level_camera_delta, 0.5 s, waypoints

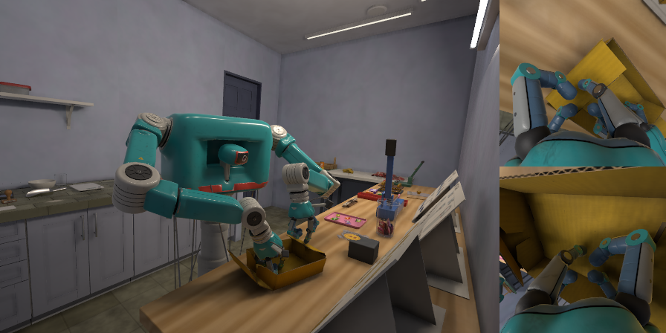R 107 385 672, 44 85 27, -88 37 28, 6, tips 0 0 123, 20 0 91, 0 19 91, -20 0 91. L 196 319 723, 20 97 -11, 52 -20 -83, 6, tips 0 0 123, 19 0 91, 0 -20 91, -19 0 91. Base. Camera 399, 1 13 99, 100 -5 0

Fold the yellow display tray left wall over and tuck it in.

R499508499499500502508t500493504i500500500m500500500r500500500 L495508495527497487501t500500500i500500500m500501500r500500500 B500500499
